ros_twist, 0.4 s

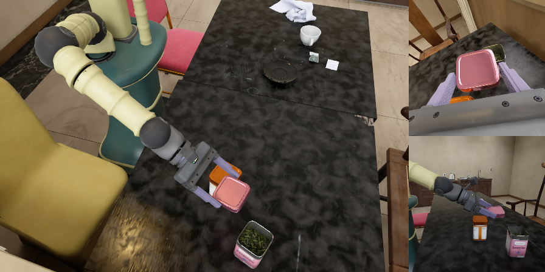R 514 617 956, 20 86 -47, 95 -28 -11, 81. Camera 856 661 1625, -58 -17 -80, -28 96 0

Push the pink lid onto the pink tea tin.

twist: {linear: {x: 0.129, y: 0.149, z: -0.052}, angular: {x: 0.05, y: 0.04, z: -0.16}}
gripper: {position: 0.066}
